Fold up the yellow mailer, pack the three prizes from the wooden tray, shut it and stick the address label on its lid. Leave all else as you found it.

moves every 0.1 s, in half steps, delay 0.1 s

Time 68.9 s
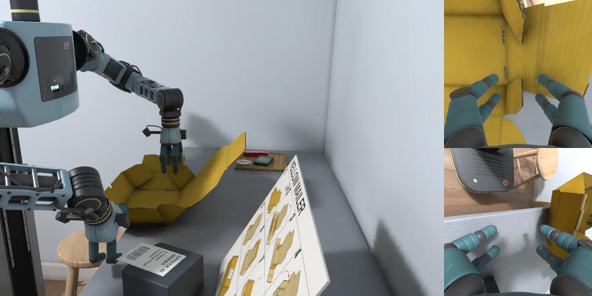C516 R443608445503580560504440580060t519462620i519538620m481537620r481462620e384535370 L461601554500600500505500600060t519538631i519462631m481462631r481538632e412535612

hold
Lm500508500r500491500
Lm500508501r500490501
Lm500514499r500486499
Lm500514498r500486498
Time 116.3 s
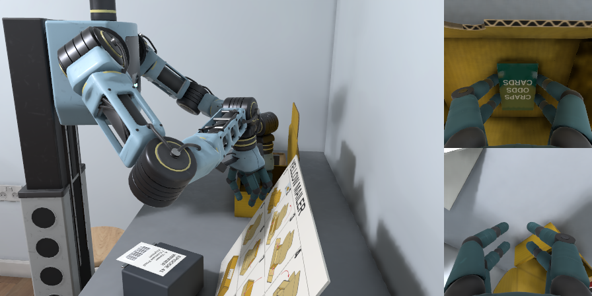C516 R521592475514598511436500577028t519478631i519522631m481522631r481478631e478551402 L535616537502600500510500600054t519534630i519464631m481465631r481535631e476550586

Lt500490498i500517497m500516497r500485497
Lt500496499i500506499m500506499r500494499
L497500501t500501500i500499500m500499500r500501500
Lt500503500i500497500m500497500r500503500
Lt500505500i500495500m500495500r500505500
Lt500510500i500490500m500490500r500510500
Lt500508500i500489500m500493500r500508500
Li500490500r500505500
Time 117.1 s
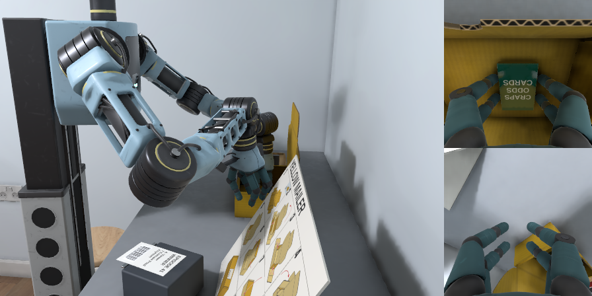C516 R521592475514598511436500577028t519478631i519522631m481522631r481478631e478551402 L534616537502600500510500600063t519540631i519460631m481460631r481540631e476550586

Li500493500
Lt500500501i500498500
Li500502500
L497498501i500504500
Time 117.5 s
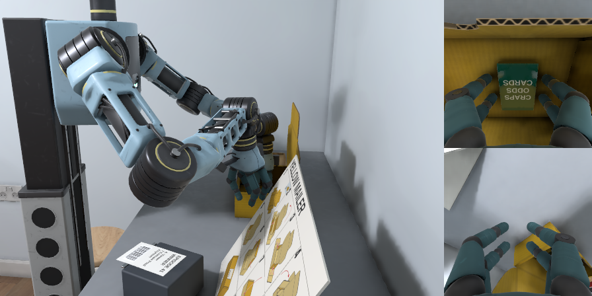C516 R521592475514598511436500577028t519478631i519522631m481522631r481478631e478551402 L534616537502600500510500600077t519545631i519451631m481456631r481544631e476550586

hold
L494498501i500503500
L494496501
L496470500
L496436500501500503500
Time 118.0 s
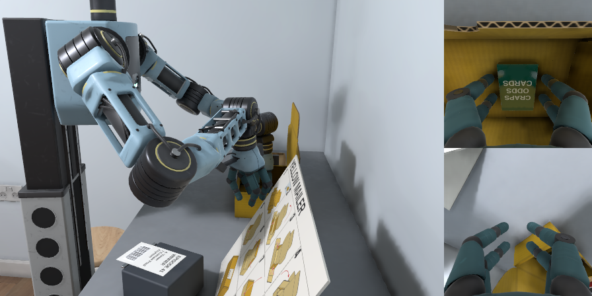C516 R521592475514598511436500577028t519478631i519522631m481522631r481478631e478551402 L534616537502600500510499600073t519544631i519455631m481456631r481544631e476550586

L496404500
L494386501
L489388521
L483402549
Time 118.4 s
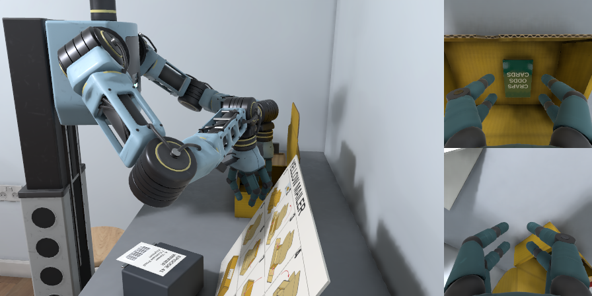C516 R521592475514598511436500577028t519478631i519522631m481522631r481478631e478551402 L534602537501600501510499600073t519544631i519455631m481456631r481544631e477545590

L474430593
L467460631
L462482658
L459492670
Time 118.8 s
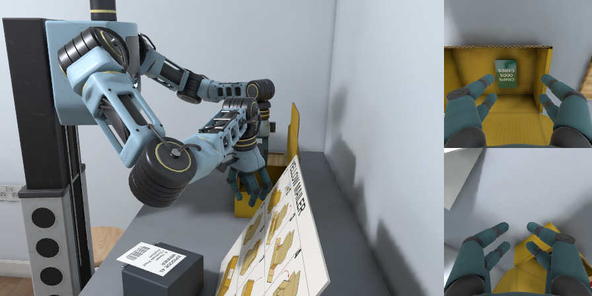C516 R521592475514598511436500577028t519478631i519522631m481522631r481478631e478551402 L531592548501600500510499600073t519544631i519455631m481456631r481544631e473542598

L455496675
L457496676
L457496676
L457496676
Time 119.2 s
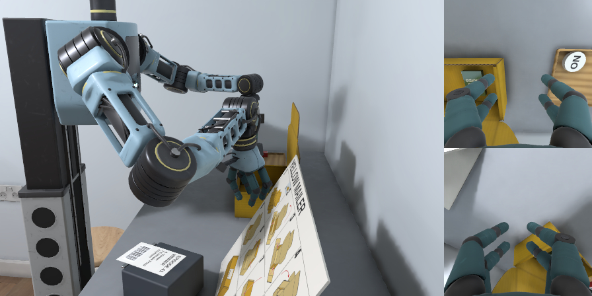C516 R520592476514598511436500577028t519478631i519522631m481522631r481478631e478551402 L524591575501600500510500600073t519544631i519455631m481456631r481544631e458535614

L457496676502500501500
L459496670
L468496626
L479496574
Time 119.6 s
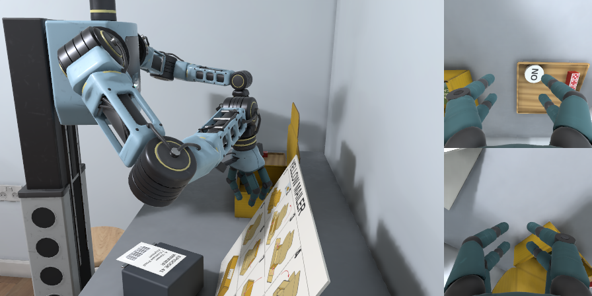C516 R520592476514598511436500577028t519478631i519522631m481522631r481478631e478551402 L518591603500600500510500600073t519544631i519455631m481456631r481544631e445525622

hold
hold
hold
hold
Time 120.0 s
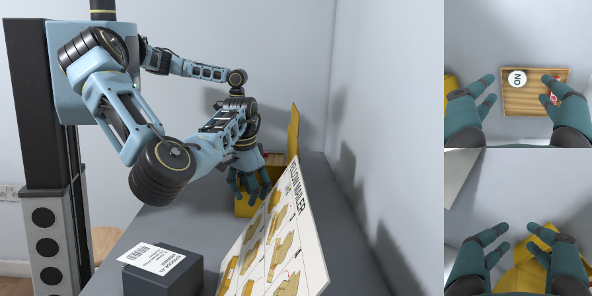C516 R520592476514598511436500577028t519478631i519522631m481522631r481478631e478551402 L516590612500600500510500600073t519544631i519455631m481456631r481544631e441522624

L523546498t500496500i500505500m500505500r500495500
L544592495500498500500
L549616493t500496500i500505500m500505500r500495500e558570464
L538610493t500500499i500502500m500502500r500498500e550558466
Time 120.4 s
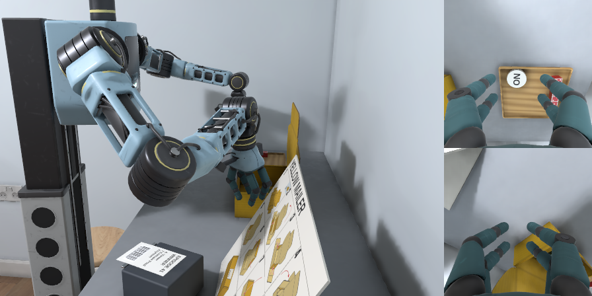C516 R520592476514598511436500577028t519478631i519522631m481522631r481478631e478551403 L518596612500600500509500600067t519542631i519458631m481458631r481541631e444526622

L522592495t500495500i500508500m500508500r500492500
L508576495t500498500i500502500m500502500r500498500
L501550498t500494500i500508500m500508500r500492500
L498528499t500500499i500498500m500498500r500502500
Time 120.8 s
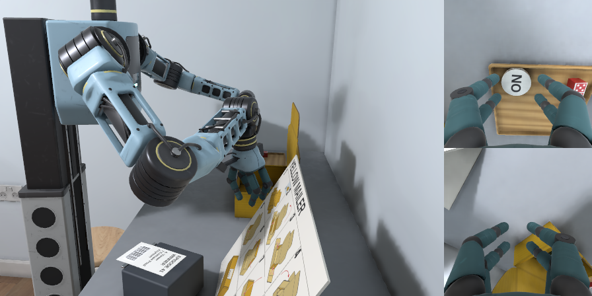C516 R521592476514598511436500577028t519478631i519522631m481522631r481478631e478551402 L523613612500600500509500600058t519538631i519464631m481464631r481536631e451535617

Lt500501500i500498500
hold
hold
hold
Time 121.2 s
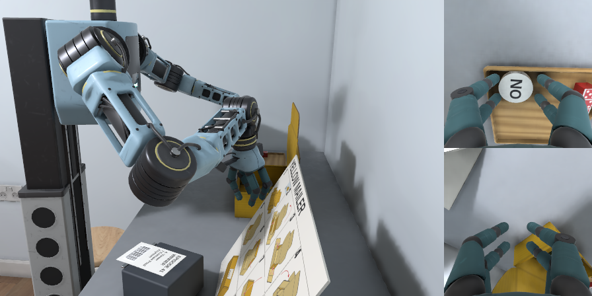C516 R520592476514598511436500577028t519478631i519522631m481522631r481478631e478551402 L524615612500600500509500600059t519538631i519463631m481462631r481538631e451535617

Lt500494500i500506500m500506500r500494500
Lt500488500i500512500m500512500r500488500
Lt500488500i500512500m500512500r500488500
Lt500488500i500512500m500512500r500488500
Lt500498499i500504499m500504499r500496499
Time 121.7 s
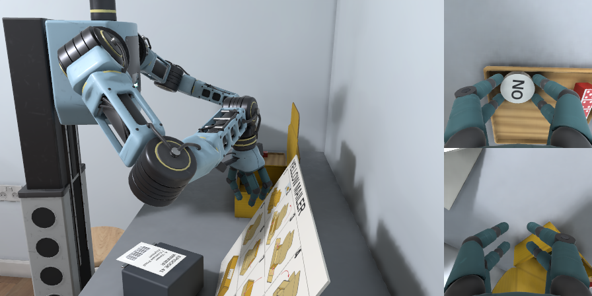C516 R520592476514598511436500577028t519478631i519522631m481522631r481478631e478551402 L524615612500600500509500600041t519528631i519471631m481471631r481528631e451535617

Lt500493498i500512497m500511497r500490497
Lt500489496i500519494m500519494r500483494
Lt500487496i500520494m500520494r500481494
L498494496t500488497m500519494
L497474498
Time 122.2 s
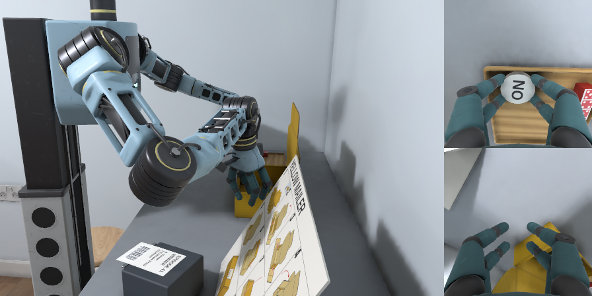C516 R521592476514598511436500577028t519478631i519522631m481522631r481478631e478551402 L524616612500600500509500600037t519526630i519473631m481473631r481526631e451535617

L494448498
L483418501
L472400499
L467396484
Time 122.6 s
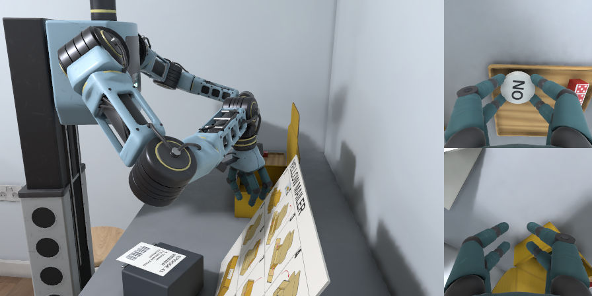C516 R521592476514598511436500577028t519478631i519522631m481522631r481478631e478551402 L523609612500600500509500600037t519526630i519473631m481473631r481526631e449533618

L470402465
L486426429
R499500497 L503450398
L517474369
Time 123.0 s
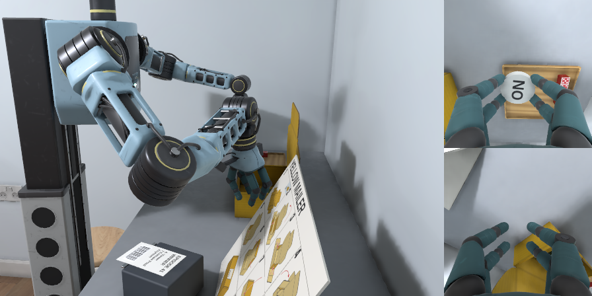C516 R520592476514598511436500577028t519478631i519522631m481522631r481478631e478551403 L519593606501600501509499600037t519526630i519473631m481473631r481526631e445526622

L525486352
L528492343
L531496339t499493498i500513496m500512497r500489497
L531496339
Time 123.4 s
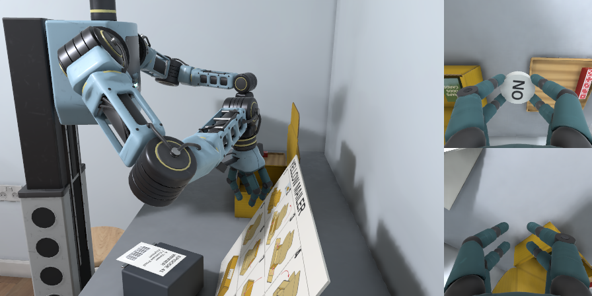C516 R521592476514598511436500577028t519478631i519522631m481522631r481478631e478551402 L523591583500600501509499600037t519526630i519473631m481473631r481526631e456534615

L531496339e588542425
L531496339
L531496342m500513497r500487497
L529502350t500490498i500516496m500515496r500485496
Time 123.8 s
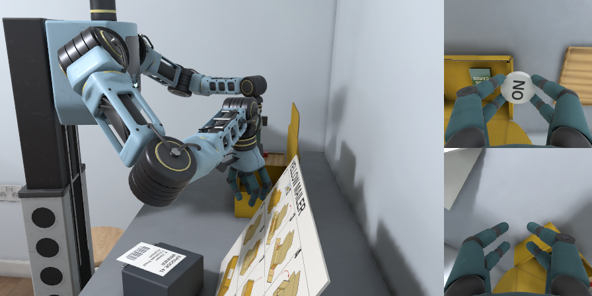C516 R521593475514598511436500577028t519478631i519522631m481522631r481478631e478551402 L527591561500600501509499600038t519527630i519473631m481473631r481527631e466539606

L526516365t500489497i500518495m500517495r500483495
L522546398m500518495r500482495
L519574436
L510588469t500489498i500519495
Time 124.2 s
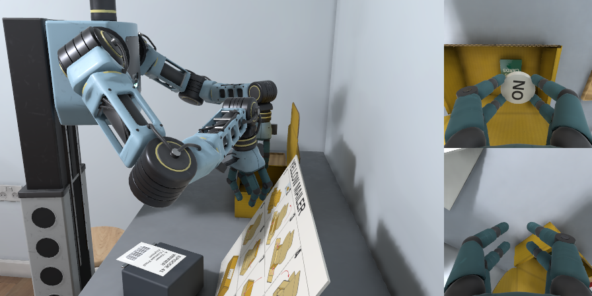C516 R521593475514598511436500577028t519478631i519522631m481522631r481478631e478551402 L532594540500600501509499600038t519527630i519473631m481473631r481527631e477544592

L506586490
L503576499
L499564502
L498544503
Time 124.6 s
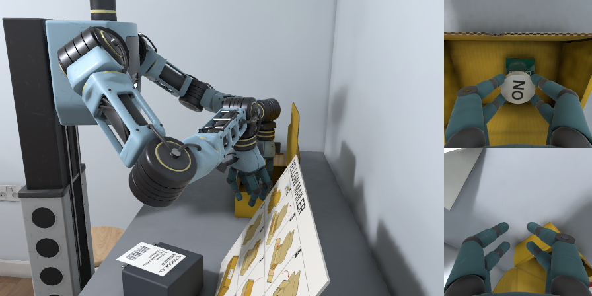C516 R521592475514598511436500577028t519478631i519522631m481522631r481478631e478551402 L534607535500600501509499600037t519527630i519473631m481473631r481527631e478548586

hold
Lt499491498i500516496m500515496r500485496
L497502501
Lt499493499i501513497m501512497r501488498
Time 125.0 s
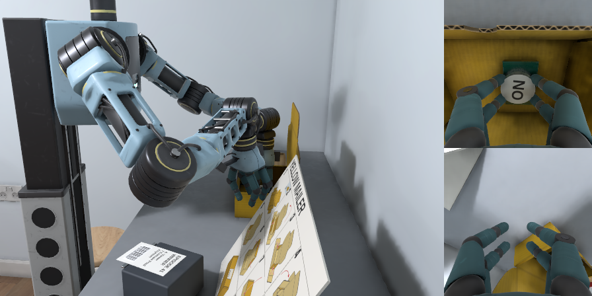C516 R521593475514598511436500577028t519478631i519522631m481522631r481478631e478551402 L534612536500600500509500600038t519527631i519473631m481473631r481527631e477549585

hold
Lr501488497
Lt500492498i501512497
Lt500496499i500506499m500506499r500494499
L497500501t499500500i500501500m500501500r500501500
Lt500502500i500498500m500498500r500502500
Lt500504500i500496500m500496500r500504500
L497500501t500510500i500490500m500490500r500510500
Lt500510500i500490500m500489500r500511500
